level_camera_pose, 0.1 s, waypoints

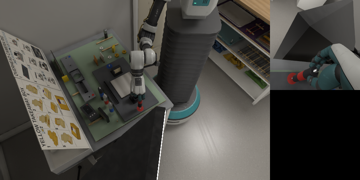R 22 971 560, -2 100 0, 7 0 -100, 17, tips 15 29 124, 23 61 125, 7 60 125, -10 43 56, -22 42 51. Base. Camera 1948, -1 85 53, 100 1 0
R505743390498600500507500400017t500500500i500500500m500500500r500500500l500500500 B500500500

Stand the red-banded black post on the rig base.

R506743390498600500507500400003t503525491i498486495m499489495
